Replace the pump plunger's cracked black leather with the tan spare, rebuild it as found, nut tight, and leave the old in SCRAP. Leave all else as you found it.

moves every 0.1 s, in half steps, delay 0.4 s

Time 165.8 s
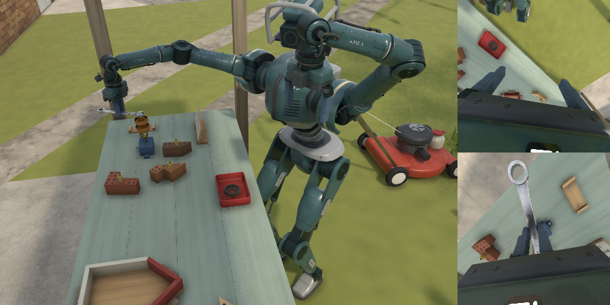C535 R384687591499600500530500595017e448638631 L550623470500600499563499422110e616597489

R505500510499514497500
R508500514501520498500
R508498514500522500500
R509498515500520500500
R509498515500520500500
R511498513499522497500
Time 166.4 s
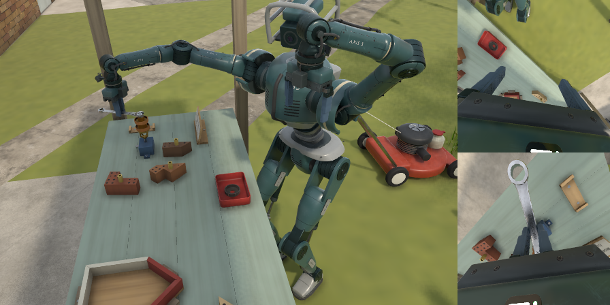C535 R384688592500600500533500595017e448639632 L550623470500600499563499422110e616597489

R511498513499522497500
R511498513500522500500
R511498513500522500500
R513498513498522499500
R513498513498520499500
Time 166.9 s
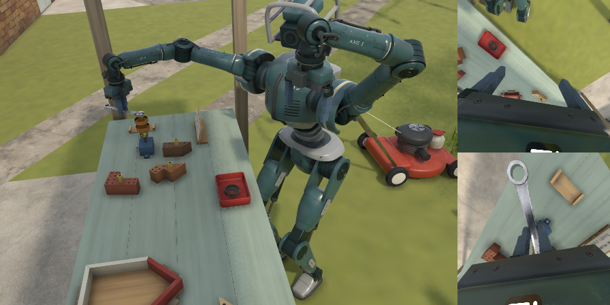C535 R386688597500600500553500585017e449638637 L550623470500600499563499422110e616597489

R513498510498520499500
R513498510501520498500
R513498510501520498500
R512498507498516499500
R507498504498510499500
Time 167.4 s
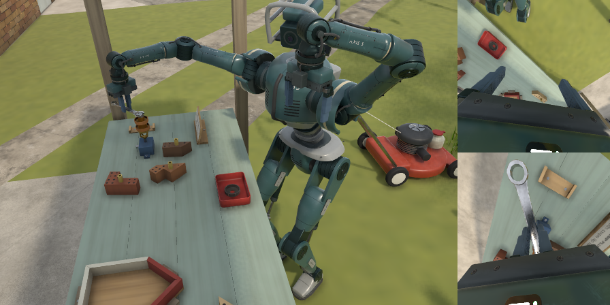C535 R389688600500600500569500573017e450638643 L550623470500600499563499422110e616597489

hold
hold
hold
R504498500500504500500
R507498504500510500500
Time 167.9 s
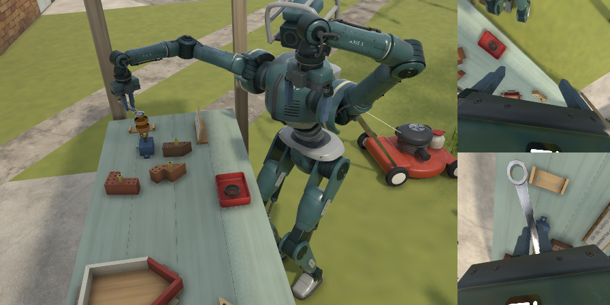C535 R391688603500600500579500562017e452639647 L550623470500600499563499422110e616597489

R509498505498512499500
R509498505498512499500
R509498505498512499500
R509498505500512500500
R509498505500512500500
R510498504498512499500
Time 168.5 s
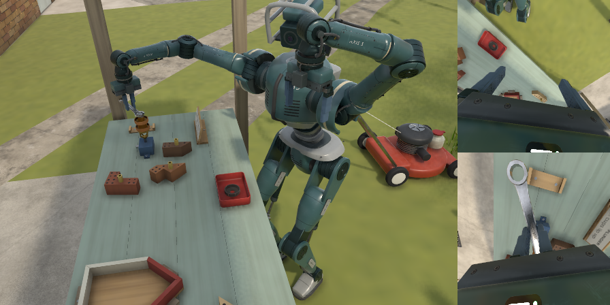C535 R392688604500600500582500558017e452639649 L550623470500600499563499422110e616597489

R510498504498512499500
R511498505498514499500
R511498505501514498500
R510498504501512498500
R510498504499512497500
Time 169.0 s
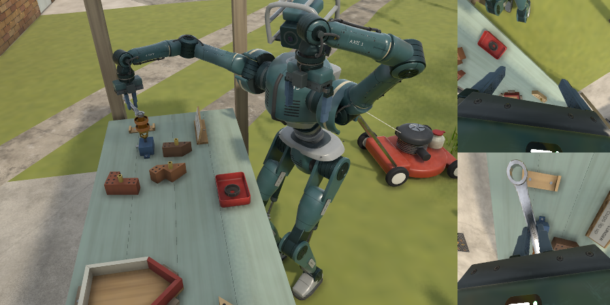C535 R394688605500600500587500549017e453639651 L550623470500600499563499422110e616597489

R510498504498512499500
R508498502
hold
R504498500501504498500
hold
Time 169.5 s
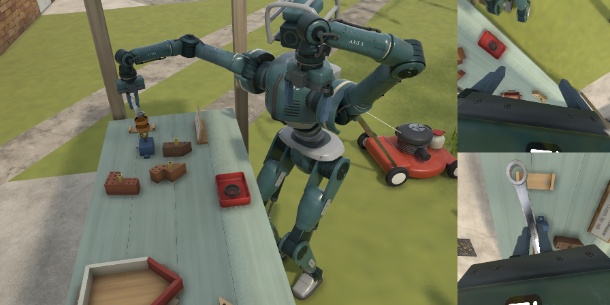C535 R396688606500600500591500541017e454640654 L550623470500600499563499422110e616597489

hold
R497498498501494498500
R488498500501486498500
R478500512500488500500
R473502528500494500500
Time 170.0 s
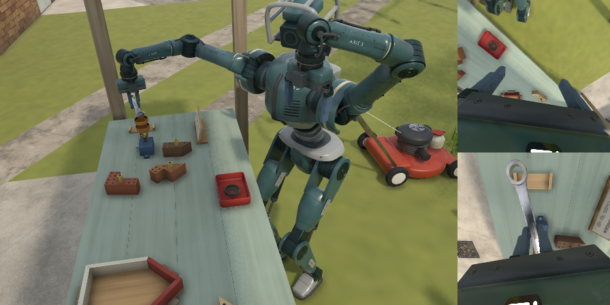C535 R396688606500600500593500538017e454640654 L550623470500600499563499422110e616597489

R477506538500490500500
R485512540500478500500
R491532541499456502500
R497554543499434502500
R503568542500420500500
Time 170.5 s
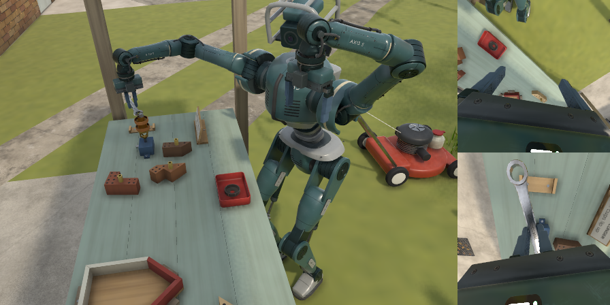C535 R392688609500600500590500544017e453640652 L550623470500600499563499422110e616597489

R505572538502414501500
R506572532502412501500
R506572529500414500500
R506572525500426500500
R505566519500442500500
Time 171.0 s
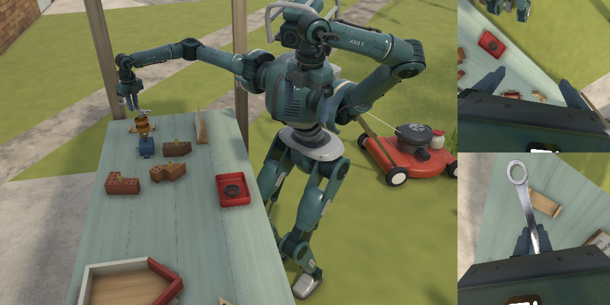C535 R390699620500600500559500580017e455646658 L550623470500600499563499422110e616597489

R503552511500466500500e500504500
R501538506
R500528500500498500500
R500524500
R500514500
